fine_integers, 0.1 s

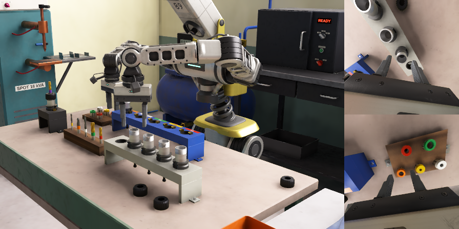R 292 -334 68, 0 0 -100, 5 -100 0, 46. L 526 177 166, 0 0 -100, 74 -67 0, 53. Base. Camera 1236 1234 561, -61 -74 -28, -77 63 0
29236,-33364,6782,31396,727,-46,4553,52588,17733,16567,-28715,-12704,37,5335,0,0,0

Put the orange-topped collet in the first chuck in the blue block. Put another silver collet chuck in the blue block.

29175,-33285,6383,31394,728,-44,4553,52587,17733,15967,-28721,-12695,33,5335,-4,0,0
